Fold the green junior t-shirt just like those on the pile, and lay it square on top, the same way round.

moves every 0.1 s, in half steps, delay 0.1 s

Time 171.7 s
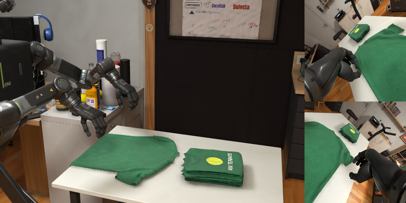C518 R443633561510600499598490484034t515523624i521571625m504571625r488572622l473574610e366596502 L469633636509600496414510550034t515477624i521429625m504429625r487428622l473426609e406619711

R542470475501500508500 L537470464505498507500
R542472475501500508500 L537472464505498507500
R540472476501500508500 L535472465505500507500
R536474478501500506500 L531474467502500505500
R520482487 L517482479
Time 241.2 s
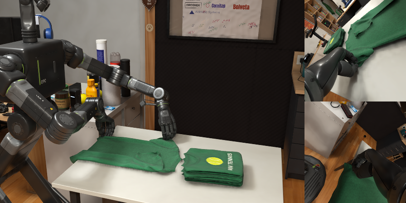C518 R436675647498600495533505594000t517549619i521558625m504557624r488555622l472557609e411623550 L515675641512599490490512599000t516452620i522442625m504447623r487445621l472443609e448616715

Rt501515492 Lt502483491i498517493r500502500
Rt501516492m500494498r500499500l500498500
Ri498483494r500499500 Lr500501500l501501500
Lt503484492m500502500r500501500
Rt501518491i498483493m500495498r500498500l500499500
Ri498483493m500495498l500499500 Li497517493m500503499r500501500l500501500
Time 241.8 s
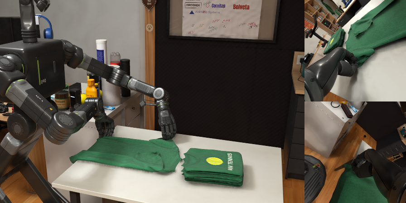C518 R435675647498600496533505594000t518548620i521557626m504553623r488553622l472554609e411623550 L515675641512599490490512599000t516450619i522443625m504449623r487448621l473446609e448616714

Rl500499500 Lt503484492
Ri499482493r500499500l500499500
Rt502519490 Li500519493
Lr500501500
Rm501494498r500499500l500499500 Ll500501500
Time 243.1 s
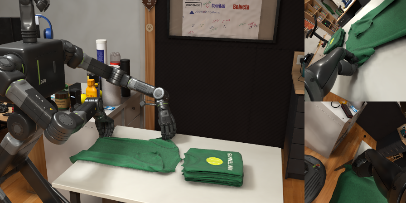C518 R435675647498600496533505594000t516549621i519558626m504553624r488550622l472552610e411623550 L515675641512599490490512599000t516449620i526445625m505450623r487451621l472448609e448616714

R497492497504500498500 L498476495505504498500l500501500
R497490497505500498500 L498476495505504498500
R497488497505500498500 L495474493505504498500t503484492m500505498
R496488495505500498500 L495472493505504498500
R496488495505500498500 L494472492505504498500
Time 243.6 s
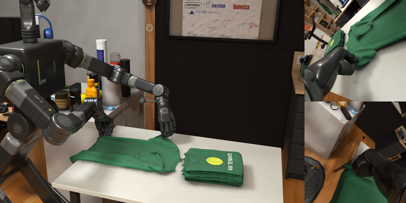C518 R435674647500600499533501594000t516549621i519558626m504553624r488549622l473551609e410624548 L514670640513599493493508599000t515447619i525449625m504449623r487452621l472450609e450614715

R496488495505500498500 L495472489505506498500r500501500
R497488493505500498500 L494468485505506496500t504485491m501506497l500501500
R496486491505500498500 L492466482507506497500
R494486492507500497500 L490466483507506497500
R493486490507500497500 L490464478507508497500
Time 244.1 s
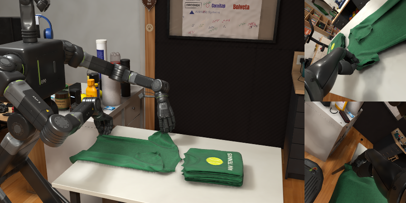C518 R435671645502600504533496594000t516549621i519558626m504553624r488549622l473551609e408624544 L513663637516599498498502600000t515446619i526448625m504449624r487453621l472451609e452610715

R493486488508500499500 L490464476509508496500
R494484487510500498500 L487462471509508496500
R494486485509500496500 L485464467511508495500
R492488486507500497500 L485468467509508496500
R494492492505500498500 L490480478505506498500
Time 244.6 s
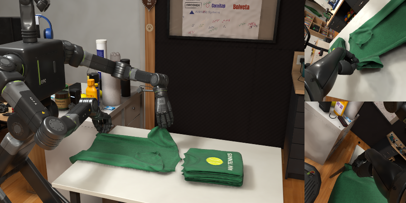C518 R434667643504599512533488594000t516549621i519558626m504553624r488549622l473551609e405624539 L511654631519598505505494600000t515446619i525448625m504449624r487453621l472451609e456606711

L495492493
hold
hold
R497498499
hold
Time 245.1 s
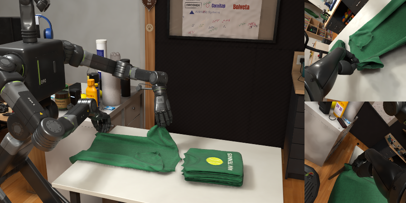C518 R433667642505599514532485593000t516549621i519558626m504553624r488549622l473551609e403624537 L510652629520598507507492599000t515446619i525448625m504449624r487453621l472451609e457605709

hold
hold
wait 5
R494492492504500498500 L491486480505504496500e509488490
R491488484507500497500 L486474463508508494500
R490488478512500497500 L480470450511510495500
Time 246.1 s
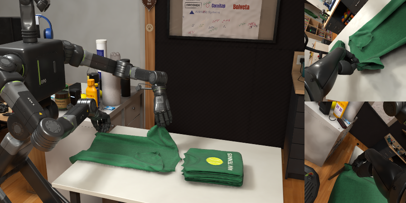C518 R433666641506599515532484593000t516549621i519558626m504553624r488549622l473551609e403624536 L509651626522597508509490599000t515446619i525449625m504449624r487453621l472451609e457604708

R490490478512500497500 L477476449513510494500
R490490478511500495500 L477480447513510494500
R490492478511500495500 L478484446513510494500
R490494478511500495500 L478490446513510494500
R490496476512500497500 L478494444512510493500
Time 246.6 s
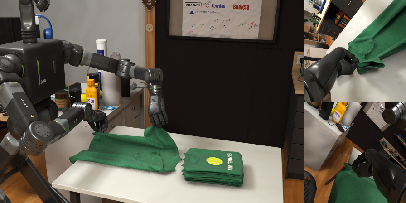C518 R431663635510596526531472591000t516549621i519558626m504553624r488549622l473551609e395624527 L504646612528594517518477596000t515446619i525449625m504449624r487453621l472451609e463600694

R488498477512500497500 L478500444512510493500i494514494
R488500477512500497500 L478504444513510494500
R489502479511500495500 L477508449511510495500t504486492i496515493
R491502480509500496500 L479514452511510495500i498517492
R491504480510500498500 L480518454510510493500
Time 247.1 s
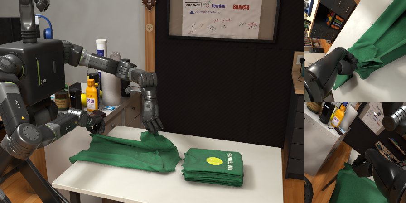C518 R428664630513592536531462587000t516549621i519558626m504553624r488549622l473551609e387622519 L499648598535590525525466590000t515444618i525450625m504449624r487453621l472451609e464599679

R492506482510500498500 L483520457508510494500i495513494
R492508482509500496500 L483522462509510496500i495510495e496496451
R493506484509500496500 L485524465509508496500t503491495i496506497
R494508485507500497500 L486524469509508496500
R493508488507498497500 L486526473507508497500i497508496
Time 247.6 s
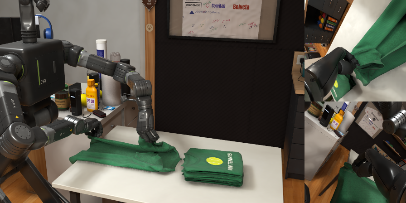C518 R427665625515589543529454584000t516549621i519558626m504553624r488549622l473551609e384619515 L496653588540587529530457585000t514441616i522454623m504449624r487453621l472451609e463599668

R493508490507500497500 L488526477507508495500i498509495
R493508490505500498500 L489524479507506495500
R492508492506500499500 L490524483507506497500
R497508493506500499500 L492522486505506498500
R497508493505500498500 L494522487503504497500
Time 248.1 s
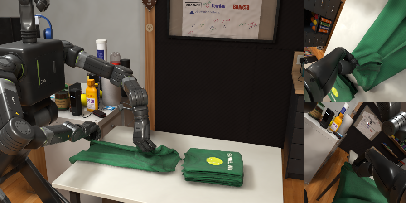C518 R426668623517586549528449581000t516549621i519558626m504553624r488549622l473551609e384614512 L493660583544583533534451580000t514441616i521455622m503449624r487453621l472451609e460601659

R496508495 L495520489505504496500
R496508495504500498500 L494520492505504498500
R496506495504500498500 L493518494504504498500
R497506497504500498500 L495518493504504498500
R497506499 L496516495504504498500
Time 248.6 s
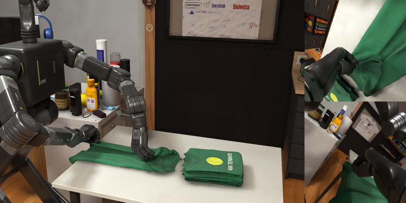C518 R425670621518583552527445579000t516549621i519558626m504553624r488549622l473551609e389608511 L492666580547581534536447577000t514440616i521455622m503449624r487453621l472451609e458603653

R497502499502500499500 L497510497
hold
hold
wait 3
R501500506 L500496504
L501496506
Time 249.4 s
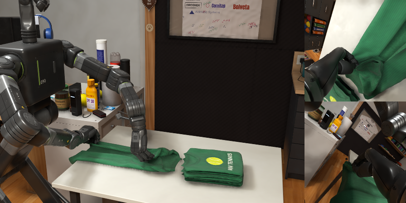C518 R425671620519583553527444578000t516549621i519558626m504553624r488549622l473551609e390607511 L492668579548580535536445575000t514440616i521455622m503449624r487453621l472451609e456604651

hold
hold
R499498503
hold
L499498498
L498498496501502497500
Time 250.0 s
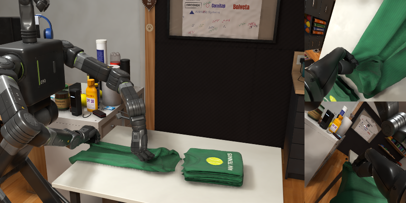C518 R425671621519583553527444578000t516549621i519558626m504553624r488549622l473551609e390607512 L492668579548580535536445575000t514440616i521455622m503449624r487453621l472451609e456604651

L497498493
L496498491501500497500
L495498489502500499500
L495500489504502498500
L497500488
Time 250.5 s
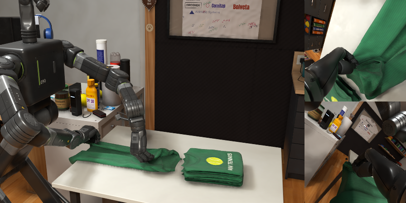C518 R425671621519583553527444578000t516549621i519558626m504553624r488549622l473551609e390607512 L492668577550579536536444574000t514440616i521455622m503449624r487453621l472451609e455603648

L497498488501500497500
L496498491501500497500
L496500491503502497500
L496500491
L496498491501500497500
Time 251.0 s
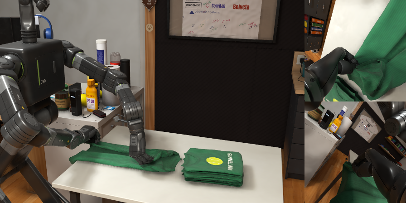C518 R425671621519583553527444578000t516549621i519558626m504553624r488549622l473551609e390607512 L491668574552577537536441573000t514440616i521455622m503449624r487453621l472451609e453603643

L497498493501500497500
hold
hold
hold
hold
hold
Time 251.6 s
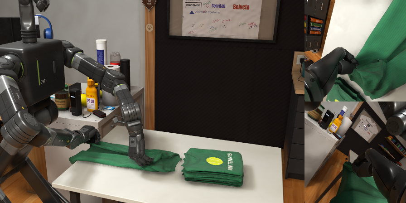C518 R425671621519583553527444578000t516549621i519558626m504553624r488549622l473551609e390607512 L491669572553576538535440572000t514440616i521455622m503449624r487453621l472451609e452602641

hold
L500486511497500503500
L503474521493498505500
L506466528490498507500
L506468528490498507500
L507468530491498508500
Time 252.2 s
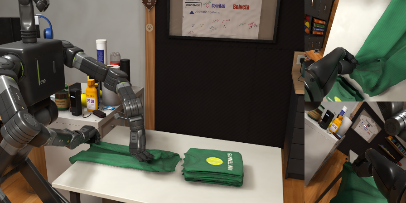C518 R425671621519583553527444578000t516549621i519558626m504553624r488549622l473551609e390607512 L491665575550579535536444575000t514440616i521455622m503449624r487453621l472451609e455602647

L507468530491498508500e522490545
L508470534490498507500e522490549
L509472535490496507500
L511472539491494508500
R499498503 L511474539491494508500
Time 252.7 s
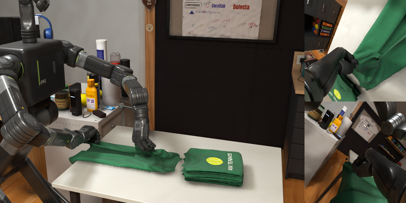C518 R425671621519583553527444578000t516549621i519558626m504553624r488549622l473551609e390607512 L494657583543586528538455581000t514440616i521455622m503449624r487453621l472451609e462600662

L512474538492494508500
L511476539492494508500
L512478538492494506500
L511482539493492505500
L512482536493494505500
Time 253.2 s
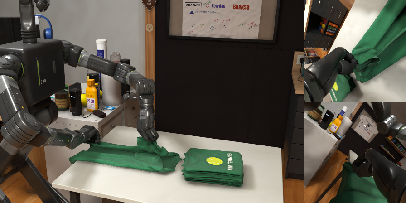C518 R425671621519583553527444578000t516549621i519558626m504553624r488549622l473551609e390607512 L497651593536590523536463586000t514440616i521455622m503449624r487453621l472451609e464600674

L512482536494494507500
L511484535494494507500
L510488533495494504500
L505492522
hold
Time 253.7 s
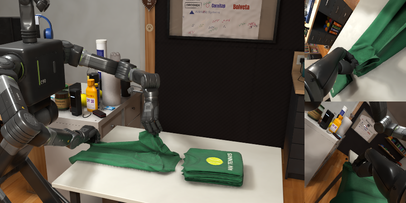C518 R425671621519583553527444578000t516549621i519558626m504553624r488549622l473551609e390607512 L499648601531593521533469589000t514440616i521455622m503449624r487453621l472451609e464600681

hold
L498498501500500500500
L498498501
hold
hold
L497500499
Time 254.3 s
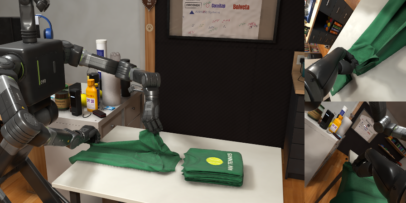C518 R425671621519583553527444578000t516549621i519558626m504553624r488549622l473551609e390607512 L500648602531593520533470589000t514440616i521455622m503449624r487453621l472451609e464600682

hold
hold
hold
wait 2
L492500491502502499500
L487502480503504497500
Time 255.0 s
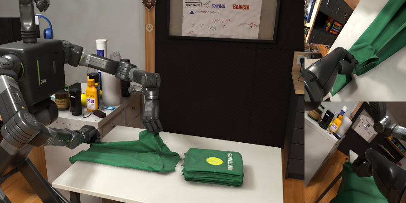C518 R425671621519583553527444578000t516549621i519558626m504553624r488549622l473551609e390607512 L500648601531593520533470589000t514440616i521455622m503449624r487453621l472451609e464600682

L483504472505506496500
L483506472507506495500
L483508472506506493500
L483510472506506493500
L483510472506504493500
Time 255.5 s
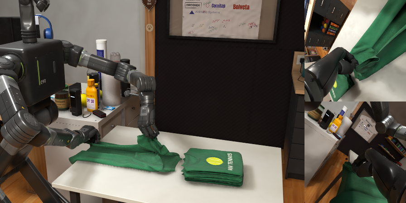C518 R425671621519583553527444578000t516549621i519558626m504553624r488549622l473551609e390607512 L496651594536590524536463586000t514440616i521455622m503449624r487453621l472451609e463600674

L482512473507506495500
L482514473508506494500
L483516472508506492500e496494467
L483516472508506492500
L485518476508508492500
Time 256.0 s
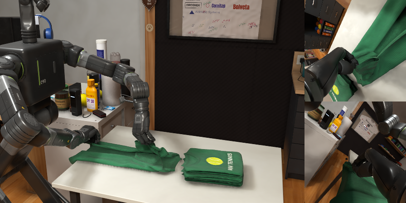C518 R425671621519583553527444578000t516549621i519558626m504553624r488549622l473551609e390607512 L492654587542586527538456581000t514440616i521455622m503449624r487453621l472451609e462600666

L484520479508508494500
L484522479508506494500
L487522480508506492500
L486524482508506492500
L489524485508506494500
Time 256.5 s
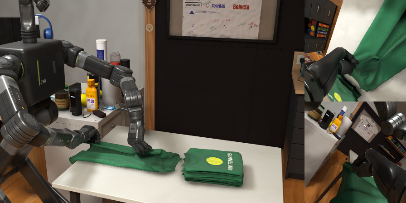C518 R425671621519583553527444578000t516549621i519558626m504553624r488549622l473551609e390607512 L489660581549581531540447575000t514440616i521455622m503449624r487453621l472451609e460601658

L489524485507506495500
L490524487507506495500
L491522489507504495500
L492512492503504497500
hold
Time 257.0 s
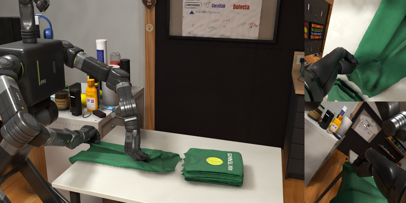C518 R425671621519583553527444578000t516549621i519558626m504553624r488549622l473551609e390607512 L487667577554577534540441570000t514440616i521455622m503449624r487453621l472451609e456603650

hold
hold
hold
L498500501i498508496
R498498501t501512494i501484494m500497498r500502500l499502500 Lt503499499i499504498m501504498r500498500l500498500
Rt500497501i502494498m500502500r500507500l500505500 L498502501t502513505i500495501m500498500r500492500l499494500
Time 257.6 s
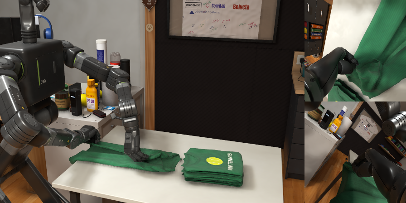C518 R425671621519583553527444578000t516549621i519558626m504553624r488549622l473551609e390607512 L487667577554577534541441569000t513440616i521454622m503448624r487453621l472451609e456603650

R498498501t499488503i501498499m500505501r500507500l500504499 Lt502521508i501490503m501496501l500493500
Rt499482504i500506500m500509501r500510500l500507500 L498502501t502528509i500485504m500492501r501493500l500491500
Rt499489503i500503500m500504501r500504500l500506500 Lt503530509i500485504m501495501r500496500l500494500
R498498501t500491501i500506500m500506500r500506500l499509500 L498502501t504540510i500479504m501492501r500492500l500494500
R497498499t500496500i500503500m500503500r500503500l500505500 L497502499t504542511i500477506m501494502r500497500l501498500
